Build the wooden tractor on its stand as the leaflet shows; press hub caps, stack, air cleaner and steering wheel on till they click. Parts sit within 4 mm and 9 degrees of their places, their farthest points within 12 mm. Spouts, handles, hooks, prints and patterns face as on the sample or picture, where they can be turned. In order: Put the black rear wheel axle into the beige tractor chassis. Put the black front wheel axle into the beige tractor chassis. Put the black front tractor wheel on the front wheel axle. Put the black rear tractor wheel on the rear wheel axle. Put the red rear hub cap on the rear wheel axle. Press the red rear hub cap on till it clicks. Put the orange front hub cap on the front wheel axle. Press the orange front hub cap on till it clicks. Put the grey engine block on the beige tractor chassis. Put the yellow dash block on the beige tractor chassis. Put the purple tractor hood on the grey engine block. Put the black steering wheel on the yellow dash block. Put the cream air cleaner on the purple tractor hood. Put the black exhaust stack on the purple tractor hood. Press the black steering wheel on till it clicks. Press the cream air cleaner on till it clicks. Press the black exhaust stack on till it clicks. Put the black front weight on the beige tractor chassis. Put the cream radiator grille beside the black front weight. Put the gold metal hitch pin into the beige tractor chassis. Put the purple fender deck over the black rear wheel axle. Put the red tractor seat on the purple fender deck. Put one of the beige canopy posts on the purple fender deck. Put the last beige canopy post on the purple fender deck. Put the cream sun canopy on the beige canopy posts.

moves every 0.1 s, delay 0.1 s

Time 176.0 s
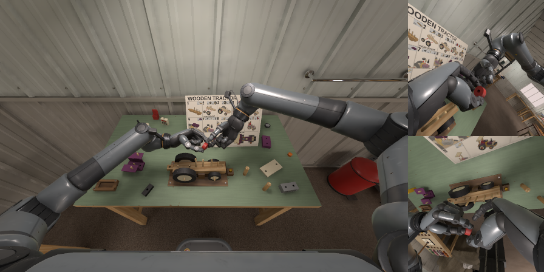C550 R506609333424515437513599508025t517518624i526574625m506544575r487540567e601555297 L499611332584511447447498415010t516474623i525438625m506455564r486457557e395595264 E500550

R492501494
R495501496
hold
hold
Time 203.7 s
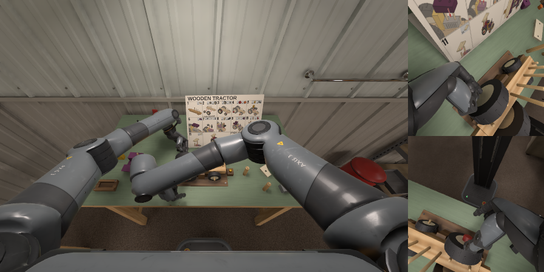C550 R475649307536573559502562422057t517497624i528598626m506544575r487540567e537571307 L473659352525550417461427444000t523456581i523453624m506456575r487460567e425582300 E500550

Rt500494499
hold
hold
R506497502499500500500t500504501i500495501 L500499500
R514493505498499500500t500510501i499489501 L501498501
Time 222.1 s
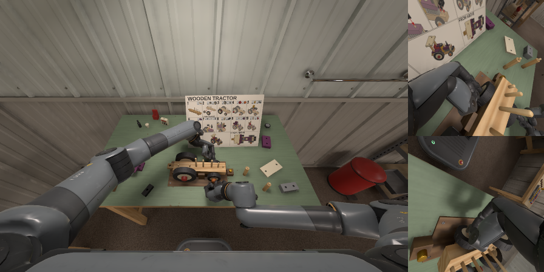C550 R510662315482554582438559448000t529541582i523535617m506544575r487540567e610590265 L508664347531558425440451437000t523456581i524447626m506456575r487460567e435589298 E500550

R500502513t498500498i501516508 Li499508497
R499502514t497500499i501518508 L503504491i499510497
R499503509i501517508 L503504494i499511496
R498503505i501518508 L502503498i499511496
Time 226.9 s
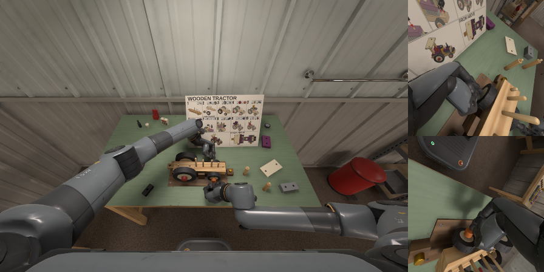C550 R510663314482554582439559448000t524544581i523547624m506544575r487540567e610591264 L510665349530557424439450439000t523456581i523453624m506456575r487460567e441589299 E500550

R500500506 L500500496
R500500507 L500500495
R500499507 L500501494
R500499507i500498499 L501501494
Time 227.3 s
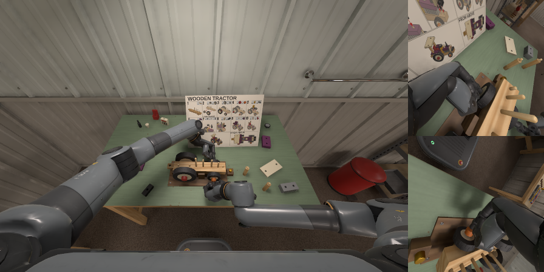C550 R510663315482555582439559447000t524544581i524548624m506544575r487540567e610591266 L510665348530558424439450438000t523456581i524452624m506456575r487460567e439589299 E500550

R500500507
Li500501500
Ri500496499
Li500503499
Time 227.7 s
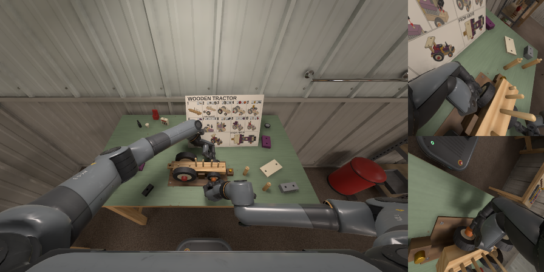C550 R509663316482555582439558447000t524544581i524548624m506544575r487540567e609591266 L509665348530558424439450438000t523456581i524450625m506456575r487460567e438589299 E500550

Ri500497499 Li500505498
R501500507 L502502494
R501499508 L502502493
R501499510 L502502492i499507497
R501499511 L502503491
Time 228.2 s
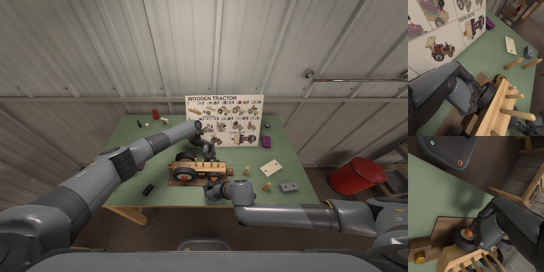C550 R509663315482555581438558447000t524544581i524548624m506544575r487540567e610590266 L509665348530558424440450438000t523456581i524449625m506456575r487460567e438589298 E500550

Ri500496498 L502503491i499509497
Li499510497
R501499507 L503503494i499512495
R501499503i500495498 L503503498i499510496
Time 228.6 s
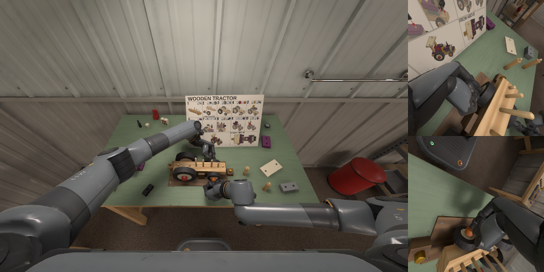C550 R510663316482556581438558447000t524544581i524549624m506544575r487540567e610590267 L509665347531558425440451437000t523456581i524448625m506456575r487460567e437589298 E500550

R501500499 L502503501i499509497
R500500495 L501501504i499509496
R499500491i500496499 L501500506
R499500489i500496499 L501500508i500503499
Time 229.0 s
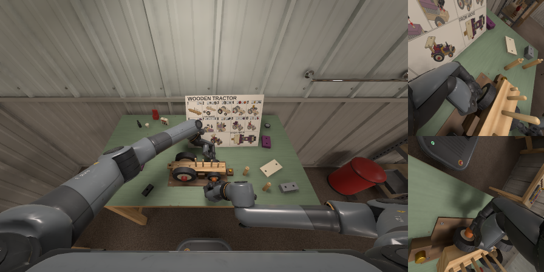C550 R510663314482554582439559448000t524544581i523544622m506544575r487540567e610591264 L510666349530557424439450439000t523456581i523458622m506456575r487460567e443588299 E500550

R500501492i500499500 L501500506i500496502
R500501495i500502501 L500500504i500496502
Li500499501
hold
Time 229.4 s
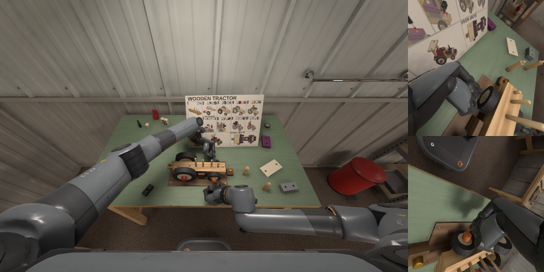C550 R509663311482554582439559448000t524544581i523547624m506544575r487540567e610592263 L510666351530557424439450439000t523456581i523453624m506456575r487460567e447587300 E500550

hold
R500500501
R500500503
R500499505
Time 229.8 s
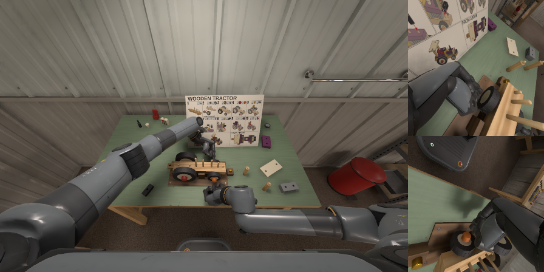C550 R510663311482554582439559448000t524544581i524548624m506544575r487540567e610592263 L510666351530557424439450439000t523456581i523453624m506456575r487460567e447587300 E500550

R500499507
R500500507
R499500507
R500500505
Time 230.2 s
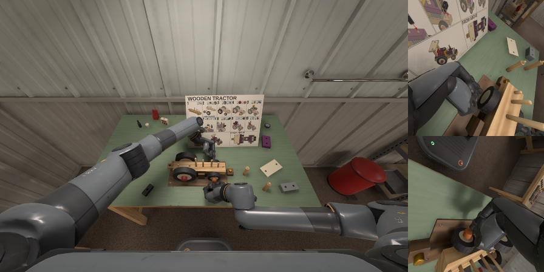C550 R509663314482554582439559448000t524544581i524548624m506544575r487540567e610591265 L510666351530557424439450439000t523456581i523453624m506456575r487460567e447587300 E500550

R500500504 L500500499
R501500500 L500500497
R500500497i500499500 L500500495
R500500492 L499499495
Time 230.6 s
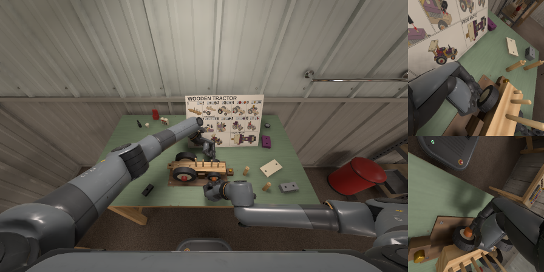C550 R509663315482554582439559448000t524544581i524548624m506544575r487540567e609591266 L510666351530557424439450439000t523456581i523453624m506456575r487460567e446588300 E500550

R499500489 L499499495
R500500490 L499500497
R500500493
hold
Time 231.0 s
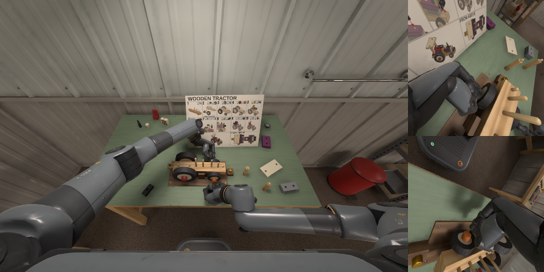C550 R509663312482554582439559448000t524544581i523547624m506544575r487540567e610591263 L510666349530557424439450439000t523456581i523453624m506456575r487460567e442589299 E500550

hold
hold
R499499499 L500499501
R499498499 L500499503
R500497498 L500497506
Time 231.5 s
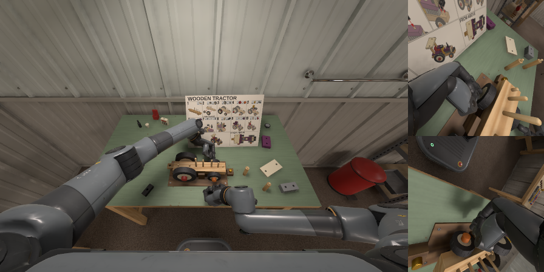C550 R509663311482554582439559448000t524544581i523547624m506544575r487540567e610592263 L510666349530557424439450439000t523456581i523453624m506456575r487460567e442589299 E500550

R501496498 L501495507
R500496498 L500487506
R500497499 L500478503e483493505
R500498499 L499475501
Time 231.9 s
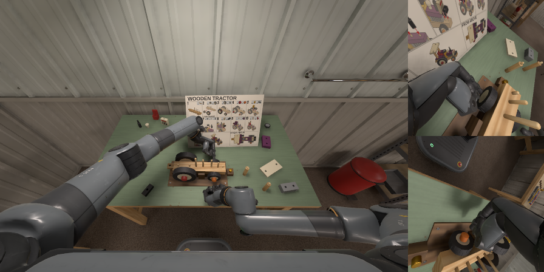C550 R509661310482554582439559448000t524544581i523547624m506544575r487540567e610591263 L510663351530557424439450439000t523456581i523453624m506456575r487460567e444587300 E500550

L499477499
L499483499
R500500500 L500489500
hold
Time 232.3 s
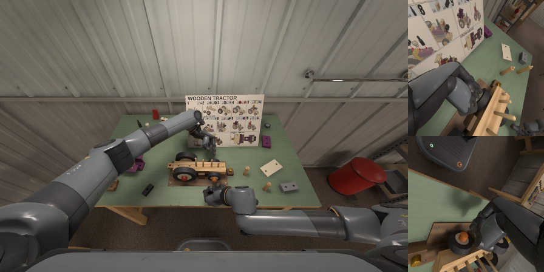C550 R510661310482554582439559448000t524544581i523547624m506544575r487540567e611591263 L510653352530558424439450438000t523456581i523453624m506456575r487460567e436584302 E500550

hold
hold
Rt500500502i500503501m500500501
Rt499499514i501517504m500501511r500499504
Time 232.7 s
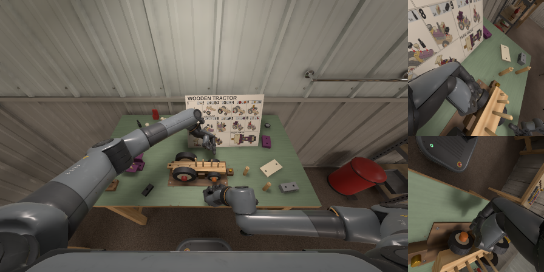C550 R509661310482554582439559448000t524544581i524547624m506544575r487540567e611591263 L510652352530557424439450439000t523456581i523453624m506456575r487460567e435584302 E500550

Rt496483536i503538504m500510531r500502524
Rt494455539i504547500m500538545r499528549
Rt495446524i504540496m500559535r496555548
Rt497462506m500543517r495562525
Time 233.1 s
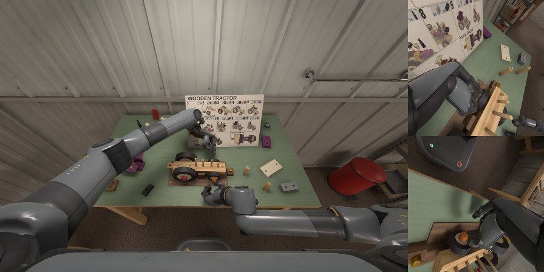C550 R509661310482554582439559448047t519516622i528591627m506567618r487553609e611591263 L510652352530557424439450439000t523456581i523453624m506456575r487460567e435584302 E500550

Rt499482497m500524500r497535504
Rm500511499r498517497
Rt500497499
hold
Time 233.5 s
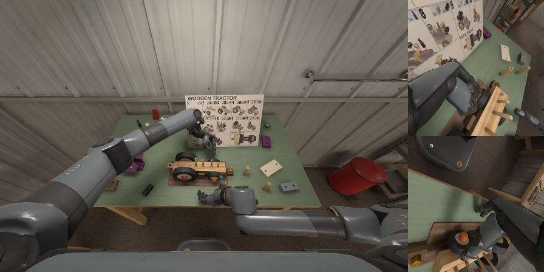C550 R509661310482554582439559448096t517487622i529604624m506606625r482605621e611591263 L510652352530557424439450439000t523456581i523453624m506456575r487460567e435584302 E500550

hold
Rr500501500
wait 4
Lt500499505i500494502
Lt499504522i502477505
Lt496524540i504461504
Lt495548535i505454498
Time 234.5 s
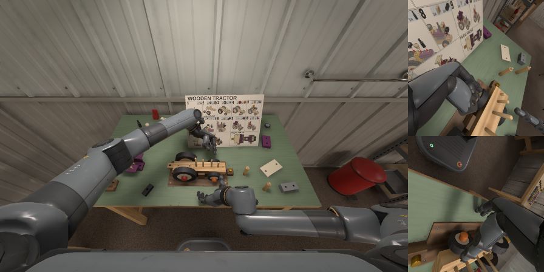C550 R509661310482554582439559448096t517487622i529604624m506607625r482607621e611591263 L510652352530557424439450439000t523456589i524444626m506456575r487460567e435584302 E500550

Lt495549518i503465495
Lt498532502
Lt499515497i501490497
hold
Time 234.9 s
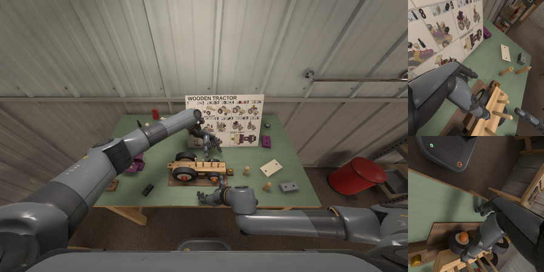C550 R509661310482554582439559448096t517487622i529604624m506607625r482607621e611591263 L510652352530557424439450439065t517509623i529399625m506456575r487460567e435584302 E500550

hold
hold
hold
hold
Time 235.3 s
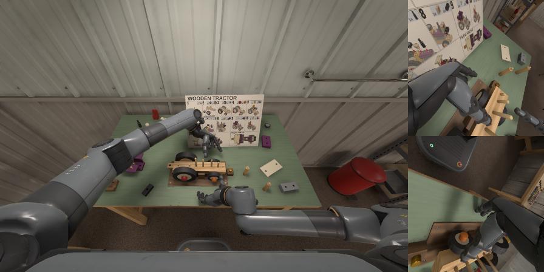C550 R509661310482554582439559448096t517487622i529604624m506607625r482607621e611591263 L510652352530557424439450439070t517513622i529397624m506456575r487460567e435584302 E500550

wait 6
R507499500498499500500t500512502i500495501m500495500r501494500 L495496500501498500500t500487502i500505501
R515497501496497499500t500518502i499489501m500489500r501488500 L488491500502494500500t500482502i499510501
R527495502492494498500t500516501i499490500m500489500r501488500 L478485500503489501500t500483501i499510500
R537493502489491497500t500511500i499493499m500489500r501488500 L470479500504486501500t500487500i499507498
